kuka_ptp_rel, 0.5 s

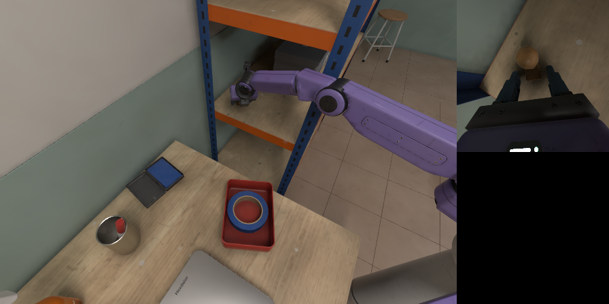R joints -24 -7 84 29 -32 42 -123, 723 317 22, 58 -7 -81, -13 -99 0, 55. Camera 53 523 572, 60 -14 -79, -23 -97 0

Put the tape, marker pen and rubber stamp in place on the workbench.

PTP_REL {A1 0.79, A2 -1.09, A3 -3.59, A4 4.69, A5 -0.83, A6 -0.78, A7 1.26}
GRIP(19.3)
